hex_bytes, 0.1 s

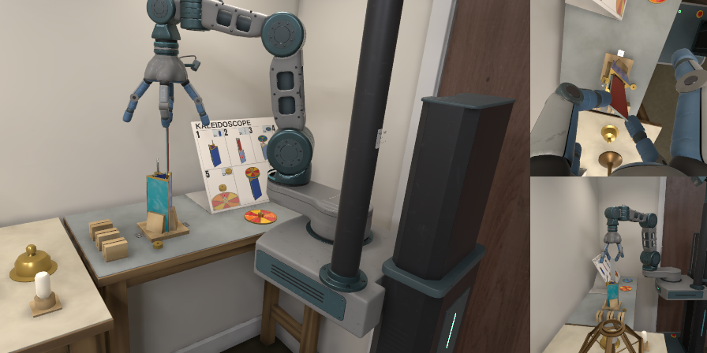R -239 201 1008, 0 100 0, 11 0 -99, 33, tips 0 -26 156, 98 0 155, 0 26 157, -99 0 155. Base. Camera 518, 2 32 95, 100 -7 0

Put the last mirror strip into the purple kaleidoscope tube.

7FE80381C800800800E29800800800800800800800800800800800800800800800
